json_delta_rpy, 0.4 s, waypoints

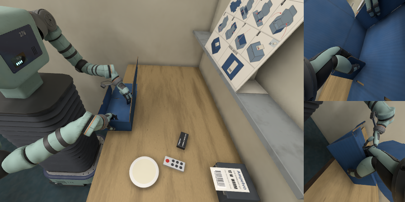R 440 -126 835, 34 8 -94, -1 100 8, 18, tips 13 27 103, 18 58 105, 3 58 105. L 481 75 831, 27 -2 -96, -73 64 -22, 0, tips 14 -37 102, 17 -47 105, 4 -47 105. Base. Camera 619 -539 1405, 1 73 -68, 100 2 3

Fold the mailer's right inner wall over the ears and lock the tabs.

{"right": {"position": {"x": 1.1, "y": -0.8, "z": -0.6}, "rotation": {"roll": 0.1, "pitch": 0.0, "yaw": 0.0}, "grip": 0.00, "thumb": {"thumb_x": 2.3, "thumb_y": 21.1, "thumb_z": -8.2}, "index": {"index_x": -0.9, "index_y": -15.7, "index_z": -4.4}, "middle": {"middle_x": 0.0, "middle_y": -9.6, "middle_z": -2.4}}, "left": {"position": {"x": 0.4, "y": 0.3, "z": -7.8}, "rotation": {"roll": 0.2, "pitch": 0.5, "yaw": 0.0}, "thumb": {"thumb_x": 4.1, "thumb_y": -17.6, "thumb_z": -8.6}, "index": {"index_x": -0.3, "index_y": 19.9, "index_z": -10.2}, "middle": {"middle_x": 0.3, "middle_y": 6.7, "middle_z": -3.0}}, "base": {"forward": -0.1, "left": -0.2, "turn_left": 0.0}}
